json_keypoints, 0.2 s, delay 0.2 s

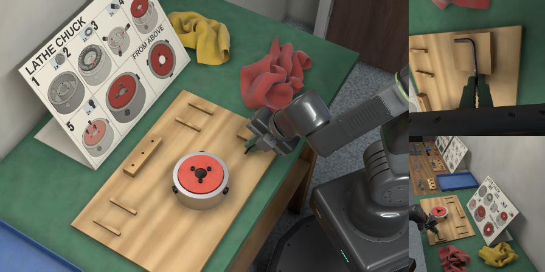R 304 -210 34, 30 -40 -87, -51 70 -50, 4. Camera 715 489 1147, -23 -55 -80, -92 39 -1
{"arm": {"points": [268.0, -162.1, 137.4, 309.7, -218.9, 39.6, 297.4, -202.0, 27.5]}}

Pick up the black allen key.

{"arm": {"points": [302.7, -168.1, 183.6, 334.6, -216.2, 77.9, 327.7, -199.2, 70.0]}}
